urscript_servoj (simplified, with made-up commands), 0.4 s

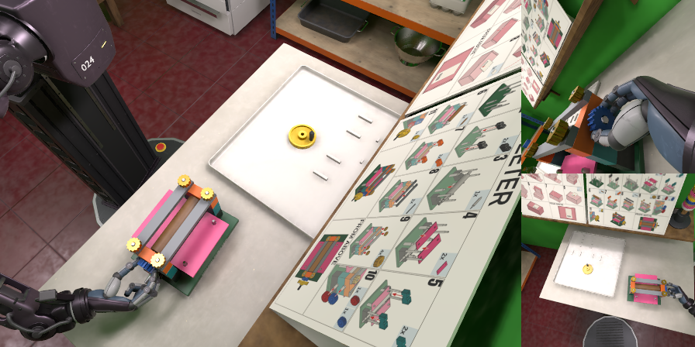R joints 11 83 -56 81 29 55 135, 411 -362 88, 21 98 -1, 96 -21 -18, 29, tips 13 17 104, 21 58 105, 4 58 104, -8 36 47, -18 35 42. Torso joints 613. Base. Camera 717 -425 802, -22 43 -88, 92 38 -4
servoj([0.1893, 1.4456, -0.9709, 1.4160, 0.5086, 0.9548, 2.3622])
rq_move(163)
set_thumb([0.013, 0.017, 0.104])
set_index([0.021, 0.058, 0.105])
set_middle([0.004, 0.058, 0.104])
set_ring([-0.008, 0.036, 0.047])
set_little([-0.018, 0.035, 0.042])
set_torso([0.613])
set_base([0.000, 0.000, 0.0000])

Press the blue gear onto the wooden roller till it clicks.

servoj([0.1804, 1.4534, -0.9644, 1.4915, 0.5441, 0.8950, 2.3154])
rq_move(210)
set_thumb([0.017, 0.056, 0.088])
set_index([0.017, 0.038, 0.098])
set_middle([0.004, 0.041, 0.098])
set_ring([-0.009, 0.036, 0.047])
set_little([-0.018, 0.035, 0.043])
set_base([0.000, 0.000, 0.0008])
